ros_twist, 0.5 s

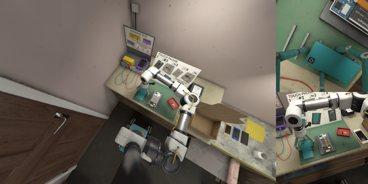R 496 134 826, 0 0 -100, -100 5 0, 90, tips 0 -51 200, 45 26 200, -44 26 199. Camera 134 22 1755, 32 16 -93, 45 -89 0

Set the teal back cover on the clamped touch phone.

twist: {linear: {x: 0.000, y: 0.002, z: -0.001}, angular: {x: 0.00, y: 0.00, z: 0.00}}
gripper: {position: 0.083}
thumb: {thumb_x: 0.000, thumb_y: 0.010, thumb_z: 0.000}
index: {index_x: -0.007, index_y: -0.004, index_z: 0.001}
middle: {middle_x: 0.007, middle_y: -0.006, middle_z: 0.001}
